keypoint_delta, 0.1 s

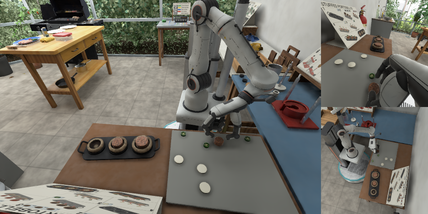R 246 532 428, -9 90 -43, -98 -1 18, 27, tips 23 33 155, 24 100 156, 9 62 105, -14 57 94, -30 56 85. Camera 580, -2 63 78, 100 3 0

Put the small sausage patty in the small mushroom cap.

R499505499496501503505501500t501500500i500501500m500500501r499500500l500500500
